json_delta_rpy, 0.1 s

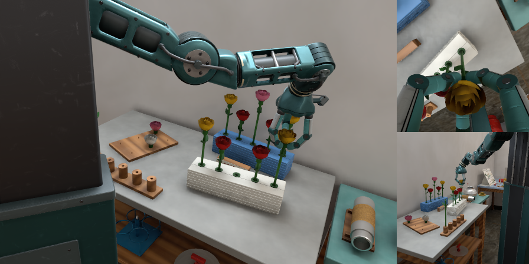R -3 -585 210, -3 5 -100, -87 49 5, 11, tips 0 -12 149, 12 7 149, -14 8 149. Base. Camera -537 -71 583, 80 -38 -46, -39 -92 8

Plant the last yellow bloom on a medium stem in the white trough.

{"arm": {"position": {"x": 0.0, "y": -0.2, "z": -1.6}, "grip": 0.00, "index": {"index_x": -0.1, "index_y": 0.0, "index_z": 0.9}}}
